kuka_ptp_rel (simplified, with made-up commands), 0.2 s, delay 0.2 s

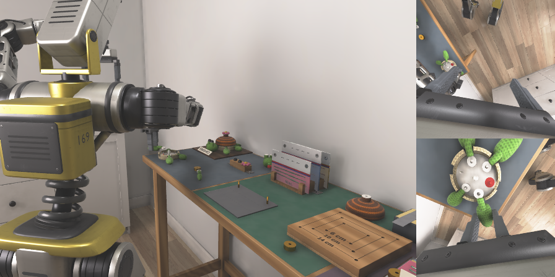R joints 78 4 -74 57 -108 96 150, 544 -20 41, 0 0 -100, -98 18 0, 28. L joints 136 29 -103 92 -50 99 -118, 389 108 317, 0 0 -100, 0 100 0, 110. Torso joints 366. Base. Camera -662 -463 383, 96 16 -23, 17 -99 0

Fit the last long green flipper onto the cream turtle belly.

R: PTP_REL {A1 0.03, A2 -0.14, A3 0.00, A4 -0.23, A5 -0.01, A6 -0.03, A7 -0.08}
R: GRIP(20.3)
L: PTP_REL {A1 -0.02, A2 -0.03, A3 0.00, A4 -0.05, A5 -0.01, A6 0.01, A7 -0.02}
